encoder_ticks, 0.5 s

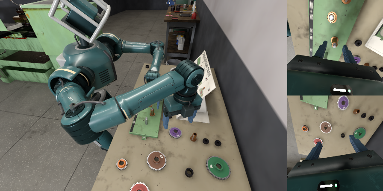R joints 112 45 -96 81 -76 103 -81, 510 -280 266, -1 0 -100, 89 46 -1, 89. L joints 89 9 -93 99 -92 87 2, 379 -41 84, 0 0 -100, 100 3 0, 50. Torso joints 392. Base. Camera 464 -624 687, -17 73 -66, 98 20 -3
3328,2565,959,2970,1184,3222,1124,89,3056,2152,989,3176,1002,3040,2068,50,392,0,0,2048

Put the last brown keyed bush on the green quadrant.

3188,2410,935,2831,1128,3084,685,50,3085,2364,1016,3287,1030,3067,2147,50,392,0,0,2048
